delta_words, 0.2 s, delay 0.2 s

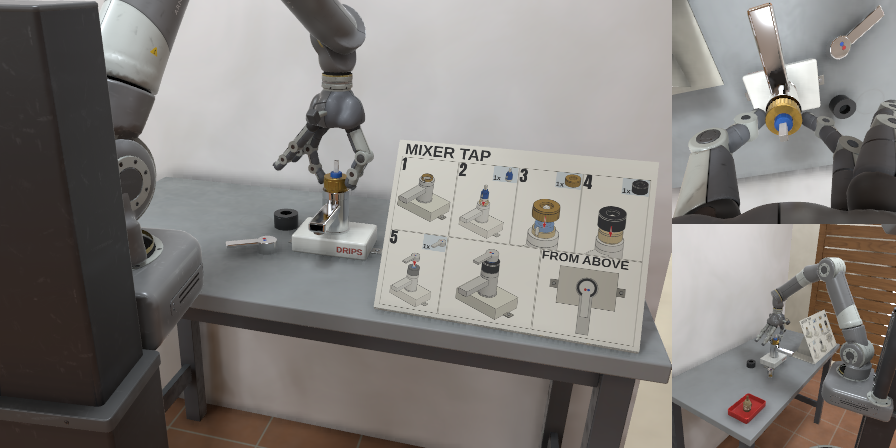R 4 369 1171, 0 100 0, -85 0 52, 45, tips 0 -36 176, 30 122 159, 0 33 178, -30 125 157. Camera 528, 0 38 93, 100 -1 0

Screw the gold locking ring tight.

R down 1 cw 15 close 19t500538483i500490508m500446470r500490508
